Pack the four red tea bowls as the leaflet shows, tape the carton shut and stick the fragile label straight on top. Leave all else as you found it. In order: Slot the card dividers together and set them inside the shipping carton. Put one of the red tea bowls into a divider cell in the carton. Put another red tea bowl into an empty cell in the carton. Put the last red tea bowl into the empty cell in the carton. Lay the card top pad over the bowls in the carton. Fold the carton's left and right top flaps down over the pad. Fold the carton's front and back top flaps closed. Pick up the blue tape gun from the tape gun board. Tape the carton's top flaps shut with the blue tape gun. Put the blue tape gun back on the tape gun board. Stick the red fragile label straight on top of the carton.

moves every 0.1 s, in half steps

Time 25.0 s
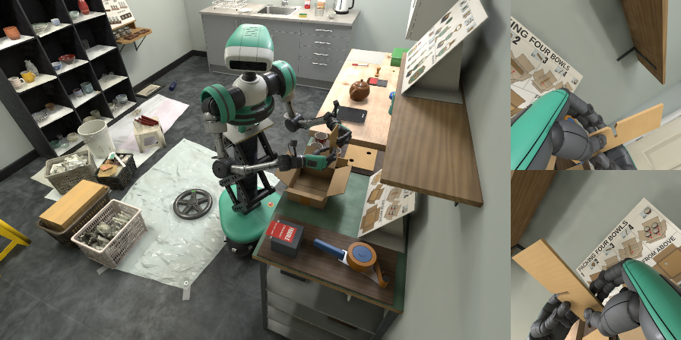C542 R580698496569502573572503431009t515533624i524558625m506556625r490540566l478539560e448729520 L587692504444495417417500556000t515462624i523447626m506447625r490457556l478458551e545740629

Rt500504500i500495500m500495500
Rt500504500i500495500m500496500
Rt500504500i500495500m500499500
Rt500501500i499499500m500498499
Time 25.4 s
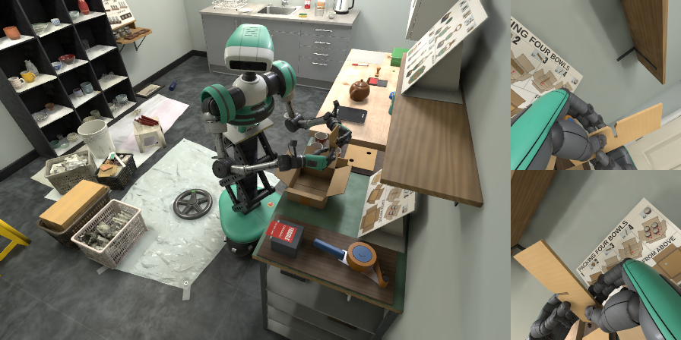C542 R580698496569502572572503431002t515536625i524553626m506553626r490540566l478539560e448729520 L587692504444495417417500556000t515462624i523446626m506447625r490457556l478458551e545740629

Rt501505498i499498499m500496498r500500498l501500498
Rt501508497i499497498m500495497r500500497
Rr500500497l501501497
Rt501508498i499496499m499494498r500500497
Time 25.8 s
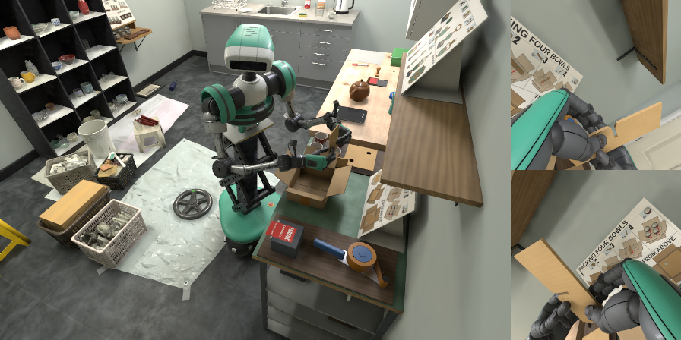C542 R580698496569502573572503431000t515537624i524553625m507552625r490540563l479540557e448729520 L587692504444495417417500556000t515462624i523446626m506447625r490457556l478458551e545740629

Rr500500497l501500497
Rr500500497l500500498
Rr500500497l500500498 Lt500495498i500503499m500502499
Rt501509497r500500497l500500498 Lt500499500i500501500m500501500
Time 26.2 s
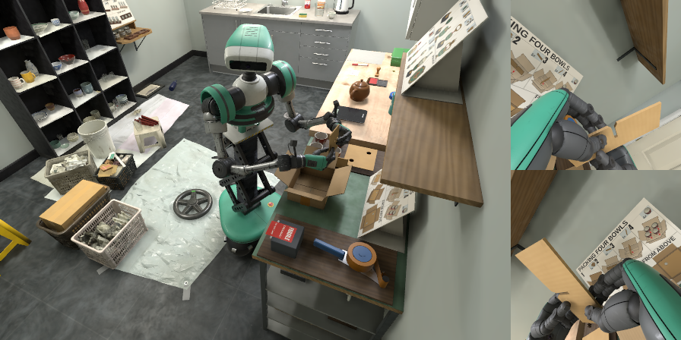C542 R580698496569502573572503431000t515537624i523553626m506551626r490540560l479540554e448729520 L587692504444495417417500556000t515462624i524446626m506447625r490457556l478458551e545740629

Lt500501500i500499500m500499500
Rr500501498l500501498 Lt500501500i499499500m500498500
Lt500502500i500498500m500497500
Lt500502500i500497500m500497500
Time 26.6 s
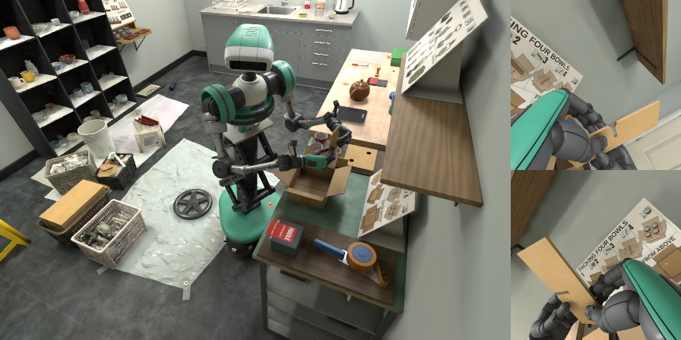C542 R580698496569502573572503431000t515537624i524553626m506551626r491541557l479541552e448729520 L587692504444495417417500556005t515464625i523444626m506445625r490457556l478458551e545740629

Rt500509497r499501499l500501499 Lt500506500i500493500m500493500r500501502l500501501
Lt500506500i500492500m500492500r500500504l501503503
Lm500493500r500501503l501502505
Rr500501499 Lr500502506
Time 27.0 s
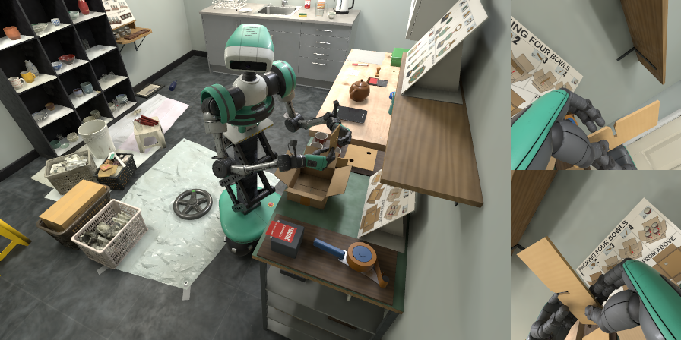C542 R580698496569502573572503431000t515537624i523553626m506551626r490542557l478542551e448729520 L587692504444495417417500556019t515470625i523436626m506436625r490458560l479461555e545740629

Ll500500502
Lr500501505l500499503
L446408542t500503500i500498499m500498500r500500502
L460414563481506483500t500504500i500496499m500496500r500500502l500500502
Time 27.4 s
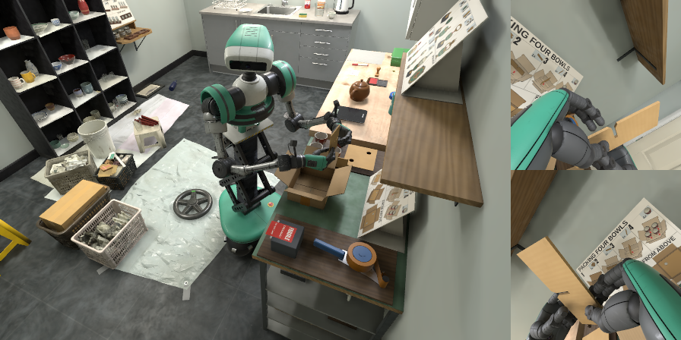C542 R580698496569502573572503431000t515537624i523553626m506551626r490542556l478542551e448729520 L588692505444495417417500556023t515472625i523435625m506434625r490460565l478460558e546740629

L471422581483506483500t500502500i500497500m500498500
L475428583485510479500t500505500i500495500m500495500l500500501
L471434577485514473500t500503500i500497500m500497500l501500501
L466440567489518468500t500503500
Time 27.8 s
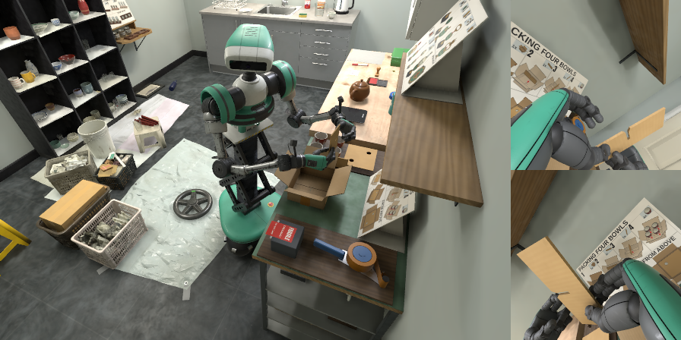C542 R580698496569502573572503431000t515537624i523553626m506551626r490542556l478542551e448729520 L595693516441499419419504558032t515476625i523430625m506430625r490460566l479460559e550739638

L460448557491522462500t500501500
L454452550494526458500
L450456546494528456500t500499500i500501500
L450460544494528454500e565464426
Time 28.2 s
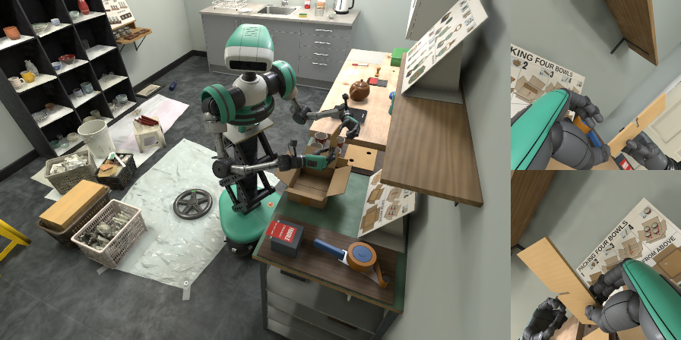C542 R580698496569502572572503431000t515537624i523553626m506551626r490542556l478542551e448729520 L600696521433515428429516569032t515477625i523430625m506430625r490460566l479460559e557735641

R463382583479484475500 L446464544496528454500m500501500e563464424
R455382578467478471500 L444466542496530454500e565460426
R449380576455472466500 L444470542498530452500e565458426
R447378576449470464500 L445474540498530452500
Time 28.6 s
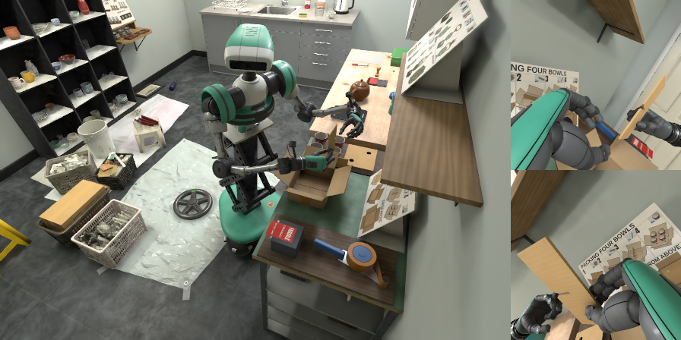C542 R578699494563510577578492437000t515537624i523553626m506551626r490542556l478542551e449728519 L603699527428535440445526580030t515476625i523430625m506431625r490460566l479460559e564730641

R447376580445468462500 L443476540498532454500t500499500i500501500m500501500
R447376582443468462500 L441478540498532454500
R447374584441468462500 L439482538498532452500t500498500i500499500
R449372586439468462500 L439488538498532452500t500499500i500501500
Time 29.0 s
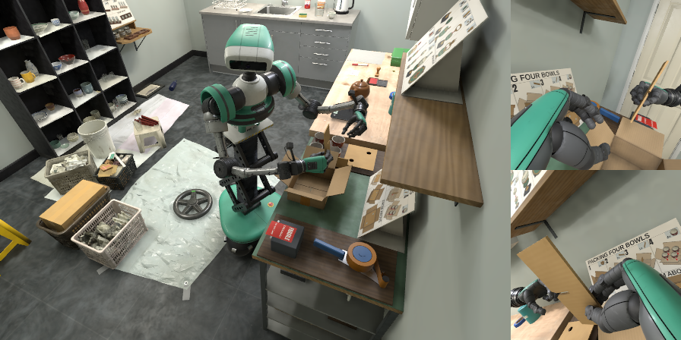C542 R574700492554525581584475452000t515537624i523553626m506551626r490542556l478542551e451725516 L607702532430553453464531588029t515475625i523431625m506431625r490460566l479460559e571725641

R449372588439466462500 L439490538500534452500
R449372590439466460500 L437492536500534452500m500501500
R451372592437466460500 L435496534500534454500
R451372596435464460500 L433502534500536454500t500499500i500501500
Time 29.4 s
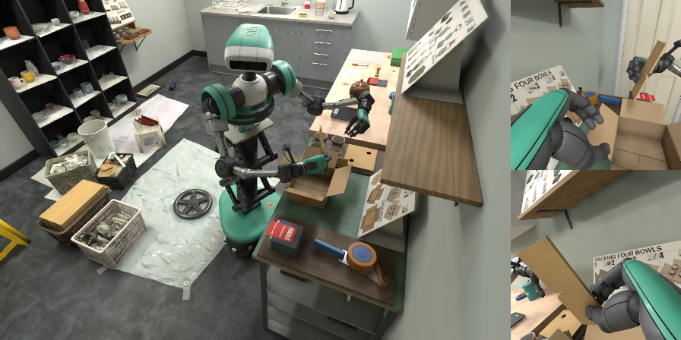C542 R570701489545540580587461471000t515537624i523553626m506551626r490542556l478542551e453721512 L611706538438570466485532593027t515474625i523432625m506432625r490460566l479460559e577719641

R450370598435462460500 L433506532500536452500
R452372598437462460500t499508497i500497498r500501500 L433510530500536452500m500501500
R454376600435462460500 L431514528502536454500
R454378604435462460500 L429518527502538454500t500499500i500501500
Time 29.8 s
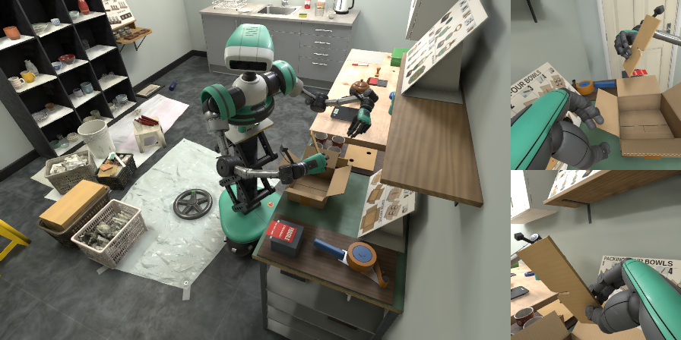C542 R567701486537555575587452493000t515537624i524553625m506551626r490543556l478542551e455716508 L615711542451585479505527596026t515474625i523433625m506433625r490460566l479460559e581714642

R456378606435460460500 L427526525500538454500t500498500i500499500
R456380606435460462500 L425532521500540456500t500499500i500501500m500501500
R458382609435460462500 L421540517500540456500
R460386609435460462500 L416550511498540456500
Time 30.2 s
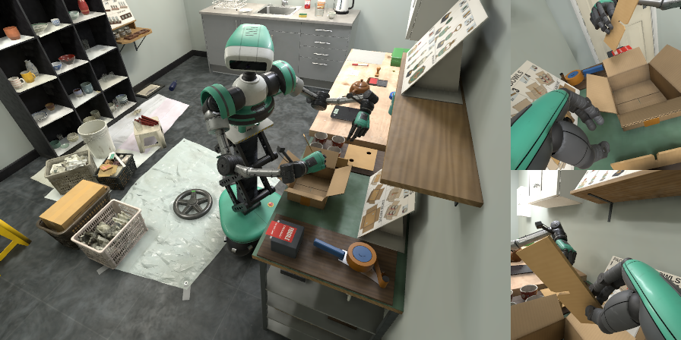C542 R563702484531569566584448516000t515537624i524553625m506551626r490543556l478542551e457711505 L616720546468594490525519595023t516472625i523434625m506434625r490460566l479460559e582711643

R462386611433458462500 L414560507498540456500
R462386611433458462500 L412564505498540458500t499499500i500501500
R464388611435458464500 L412554503497536462500
R466388611435458464500 L416526501493530474500
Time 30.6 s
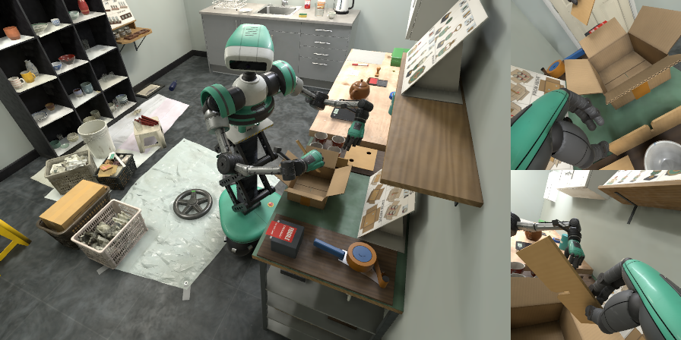C542 R559703481527581553577449539000t515537624i524553625m506551626r490543556l478542551e458706502 L615734547487599498540507591022t515472625i523435625m506434625r490460566l479460559e581713646

R468388611435458464500
R470388609435458464500t500509498i499498500m500495497
R472392609435458464500
R474396609435458464500
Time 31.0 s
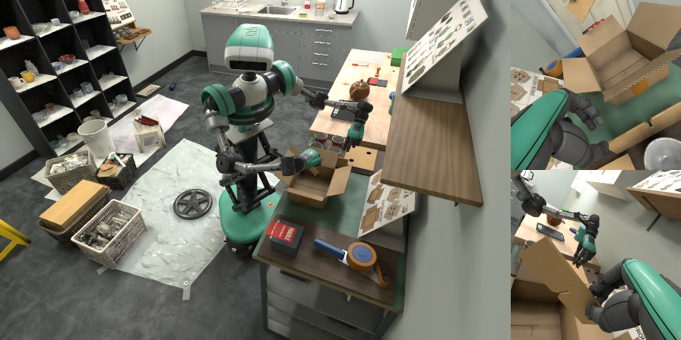C542 R555704479526589537568456559000t515537624i524553626m507551626r490543556l478542551e457703500 L615735546487599498541507591022t515471625i523435625m506434625r490460566l479460559e581713646

R474398607435458466500
R476400605435458466500 L420486503
R478402603437458466500
R478406601437458468500
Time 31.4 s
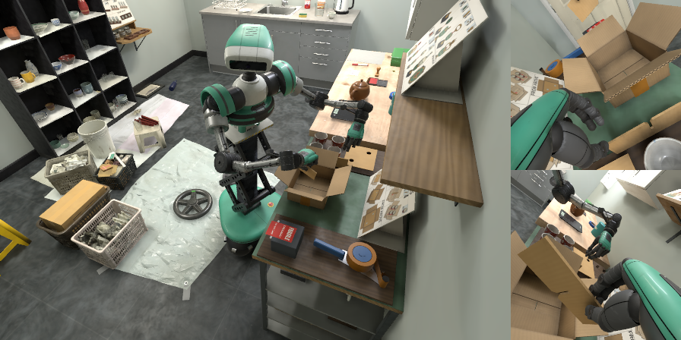C542 R552705477527594520556467576000t515538624i524554626m507551626r490543556l478542551e455701499 L615735547487599498541507591022t515471625i523435625m506434625r490460566l479460559e581713646

R478410599439458468500
R480414597439458468500e558438494
R483418595441458468500
R481420593441458470500
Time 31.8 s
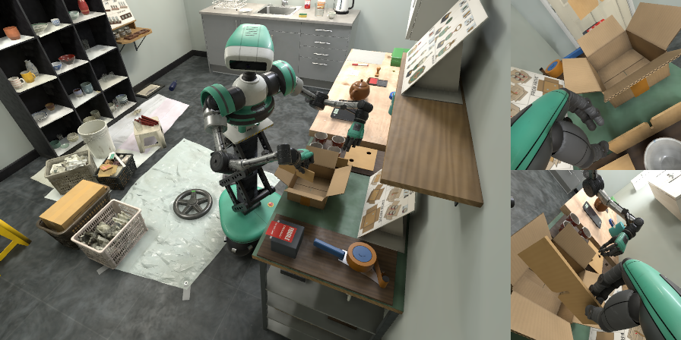C542 R548706474532595502544483588000t515538624i524554626m507551626r490543556l478542551e451699497 L615735547487599498541507591022t515471625i523435625m506434625r490460566l479460559e581713646

R484426598447460472500
R492424602457466474500
hold
R502422602473474479500
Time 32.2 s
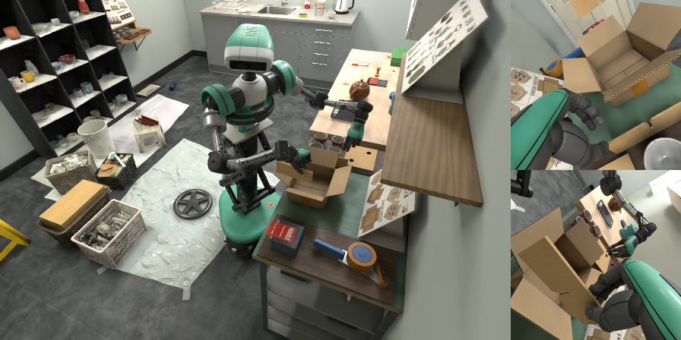C542 R546706473534594494538492592000t515538624i524554626m507551626r490543556l478542551e449699497 L615735547487599498541507591022t515471625i523435625m506434625r490460566l479460559e581713646

hold
hold
L410524495490520488500
L402558490490518490500
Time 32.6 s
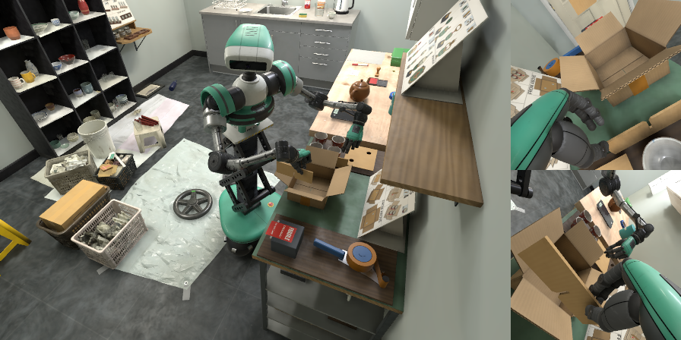C542 R546706473534594495538491592000t515538624i524554626m507551626r490543556l478542551e449699497 L614741546487599498540507591022t515471625i523435625m506434625r490460566l479460559e580714646

L400560494
L402538502488518492500
L400526510
R500422604 L399516512488518492500
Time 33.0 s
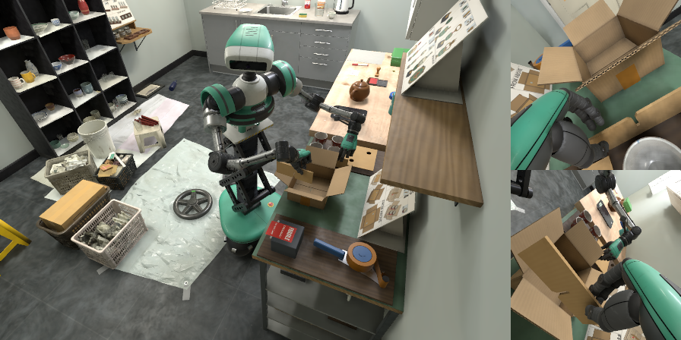C542 R546706473534594495538491592000t515538624i524554626m507551626r490543556l478542551e449699497 L609752546488599498540506592022t515471625i523435625m506434625r490460566l479460559e576718649

L410504511
hold
L422486505
L422484505490518496500t500496500i500502500m500502500
Lt500494500i500504500m500505500
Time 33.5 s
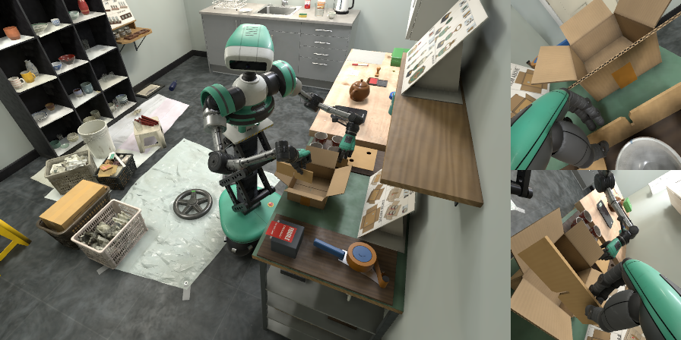C542 R546706473534594495538491592000t515538624i524554626m507551626r490543556l478542551e449699497 L608754547488599498539507592021t515471625i523435625m506435625r490460566l479460559e574719651

Lt500494500i500504500
Lt500495500i500504500m500505500
Lt500495500i500504500m500505500
Lt500495500i500504500m500505500
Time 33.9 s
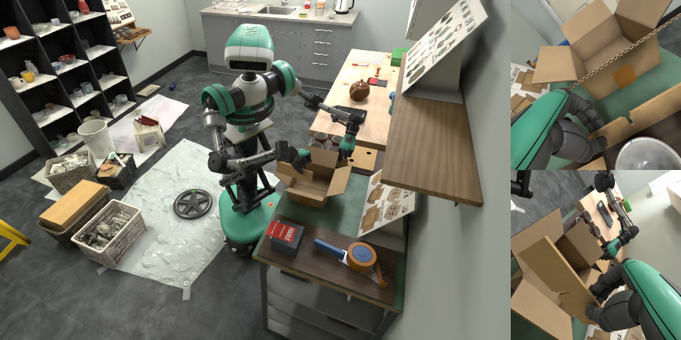C542 R546706473534594495538491592000t515538624i524554626m507551626r490543556l478542551e449699497 L609754547488599498539507592007t515463625i523441625m506441625r490460566l479460559e574719651

Lt500495500i500505500m500505500
Lt500495500i500505500m500505500
Lt500498500i500505500m501500500
Lt501494498i500501499m500502499
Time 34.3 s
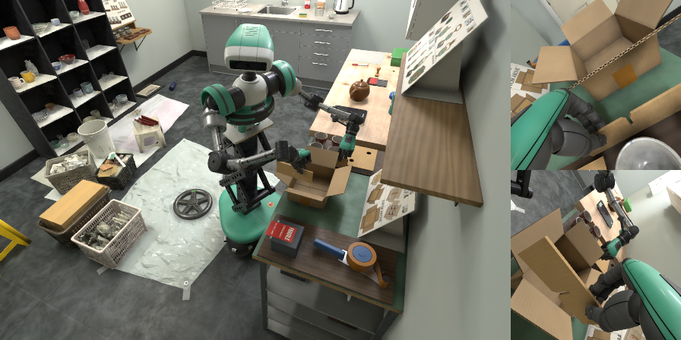C542 R546706473534594495538491592000t515538624i524554626m507551626r490543556l478542551e449699497 L608754547488599498539507592001t515461626i524445626m506445626r490460566l479460559e574719651

Lt501490496i499502498m500503497r500500498l500500498
Lt501488496i499503498m500505497r500500497
Lt501490497r500500497l501500497
Lr500500497
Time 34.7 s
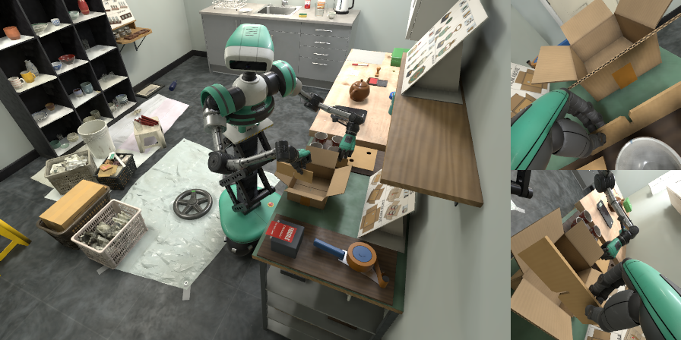C542 R546706473534594495538491592000t515538624i524554626m507551626r490543556l478542551e449699497 L609754547488599498539507592000t515459625i524444625m507444625r490460564l479460557e574719651

Lm499505498r500500497l501499498
Rt501508497 Lr500500497l500500498
hold
L422484503r500500497l500500498
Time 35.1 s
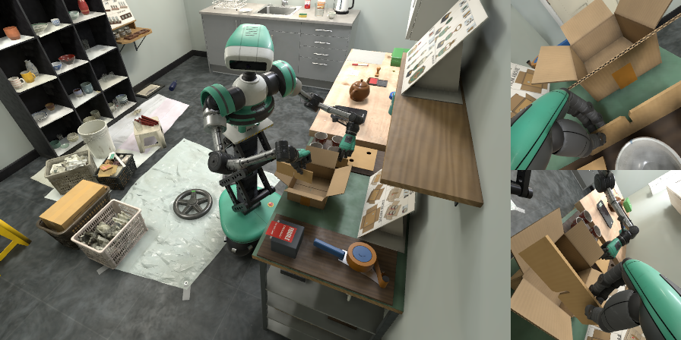C542 R546706473534594495538491592000t515537624i524554626m507551626r490543556l478542551e449699497 L608754547488599498539507592000t515459625i524444625m506444625r490460560l479460554e574719651

L428470499
L436454496488520492500
L444440496r500499498l500499498
L446430498490520490500
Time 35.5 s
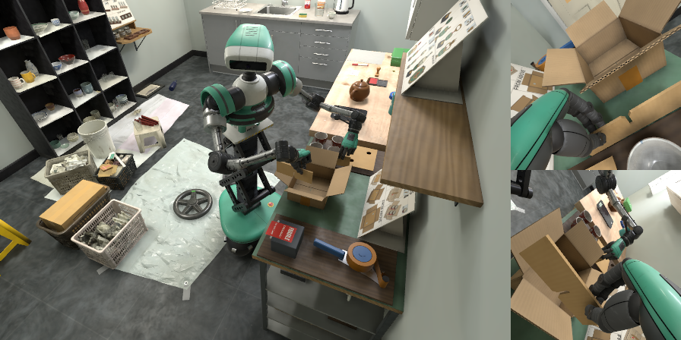C542 R546706473534594495538491592000t515537624i524554626m507551625r490543556l478542551e449699497 L612748546488599498539507592000t515459625i524444625m506444625r490460558l479459552e577717648

L438414500490522490500
L430398501r500499499l500499499
L426388501488522488500
L424384501489520486500
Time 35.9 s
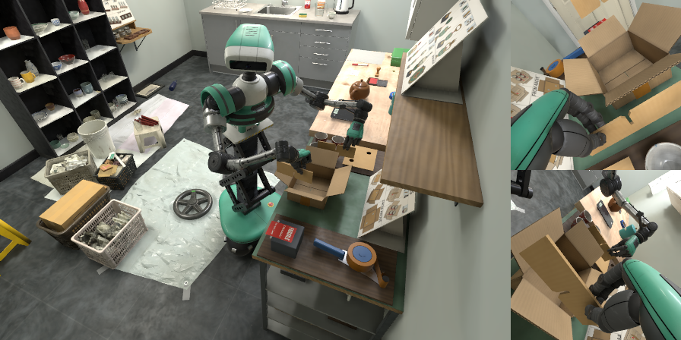C542 R546706473534594495538491592000t515537624i524554626m507551625r490543556l478542551e449699497 L615731545488599498540507592000t515459625i524444625m506444625r490459556l478458551e581712645

L422392499489516484500i499505498r499498499
L420404495487512484500
L416424491483504483500
L412440489481496483500
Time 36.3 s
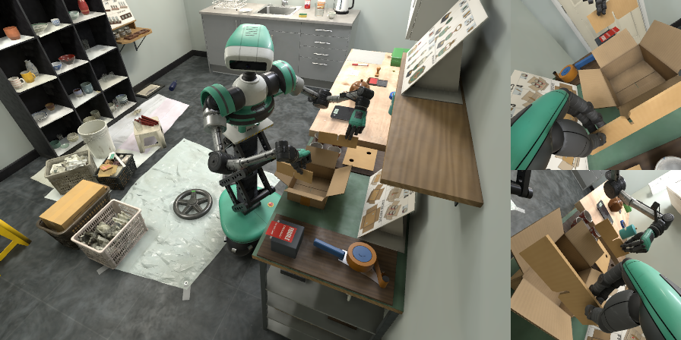C542 R546706473534594495538491592000t515537624i524554626m507551625r490543556l478542551e449699497 L613715544489599496533508594000t515459625i524444625m506444625r490457556l478458550e584708643

L410454487481490483500
L408460487481486483500
L408462485479484485500
L408462485479482485500
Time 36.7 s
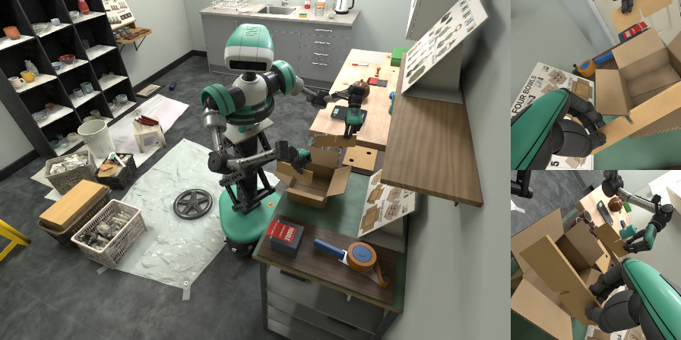C542 R546706473534594495538491592000t515537624i524554626m507551625r490543556l478542551e449699497 L609712539493599489511512599000t515459625i524444625m506444625r490457556l478458550e582711645

L408460485479482485500
L408456485477482483500
L408450485477480483500
L408448487477480485500
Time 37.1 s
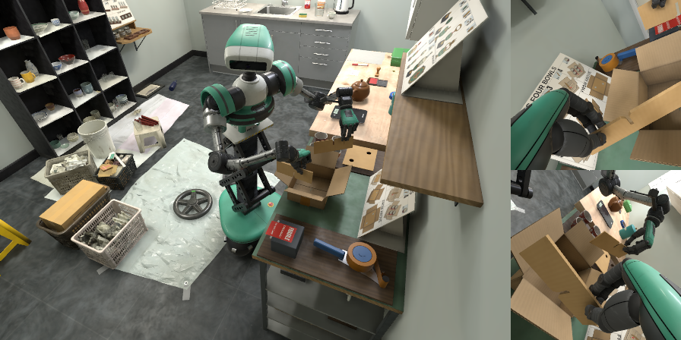C542 R546706473534594495538491592000t515537624i524554626m507551625r490543556l478542551e449699497 L604711534500598482485518597000t515459625i524444625m506444625r490457556l478458550e579714646

L408448489475482485500e505510418
L408448489475482485500e505510416
L408450491476482487500e501512410
L406450491476482487500e498514402
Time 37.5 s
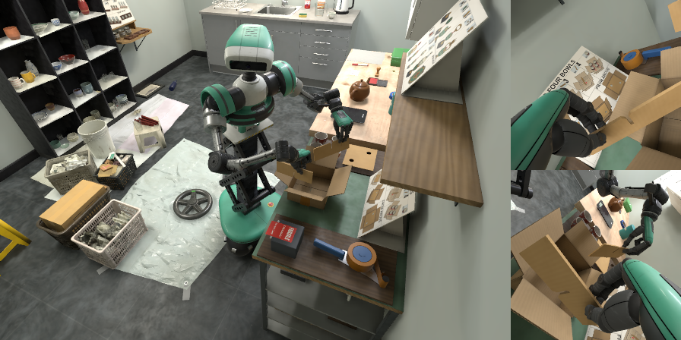C542 R546706473534594495538491592000t515537624i524554626m507551625r490543556l478542551e449699497 L599710529507597476462525589000t515459625i524444625m506444625r490457556l478458550e578717644

L406450491476480487500e496516400
L406450491474480489500e494516398
L406450491474480489500
L408452493476480489500
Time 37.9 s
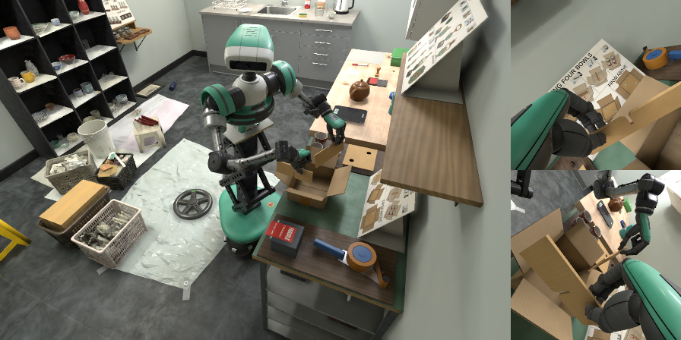C542 R546706473534594495538491592000t515537624i524554626m507551625r490543556l478542551e449699496 L592710525516595473440531574000t515459625i524444625m506444625r490457556l478458550e575721636

L408454495476480489500
L410456493476480491500
L414460493478480493500
Rt499508498i499496499 L416466495480480493500
